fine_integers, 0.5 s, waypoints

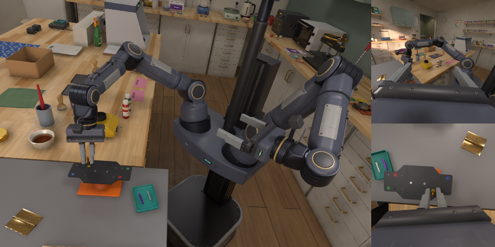R 630 -125 94, 18 25 -95, 83 -55 1, 15. L 358 215 342, 7 -100 -7, -100 -6 -3, 110. Camera 849 453 702, -62 -52 -59, -71 69 14
62998,-12505,9391,-26185,-14062,-4217,1456,35787,21485,34150,12969,-12511,12438,11000

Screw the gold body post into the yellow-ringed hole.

63016,-12289,9201,-19571,-24564,-51,1456,35805,21517,34136,12956,-12517,12441,11000
